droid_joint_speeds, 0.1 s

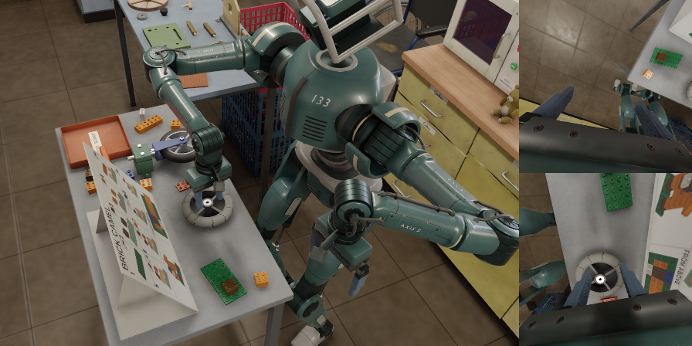R joints 88 25 -96 112 -94 84 -2, 372 -42 126, 1 0 -100, 100 0 1, 51. L joints 129 86 -107 123 105 -106 39, 322 372 278, 0 0 -100, 0 -100 0, 110. Torso joints 419. Base. Camera 811 729 1129, -43 -55 -71, -82 57 5

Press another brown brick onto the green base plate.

[0.03, 0.79, -0.02, 0.61, -0.04, 0.01, -0.18, 0.54, 0.00, 0.00, 0.00, 0.00, 0.00, 0.00, 0.00, 0.00, 0.000, 0.000, 0.000, 0.00]
